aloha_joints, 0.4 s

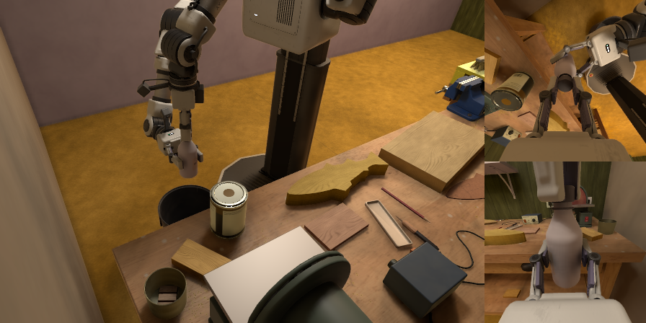R joints 80 -16 51 119 -78 24, 650 129 889, 26 96 8, 97 -26 0, 48. L joints 122 -15 74 11 -47 140, 647 119 976, 0 0 -100, -71 -70 0, 25. Torso joints 710. Camera 1127 682 1483, -61 -48 -63, -65 76 5
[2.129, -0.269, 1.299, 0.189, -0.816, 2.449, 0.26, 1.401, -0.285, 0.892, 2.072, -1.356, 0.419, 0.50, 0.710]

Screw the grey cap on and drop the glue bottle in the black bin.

[2.121, -0.267, 1.286, 0.188, -0.830, 1.554, 0.17, 1.400, -0.285, 0.891, 2.073, -1.357, 0.418, 0.42, 0.710]
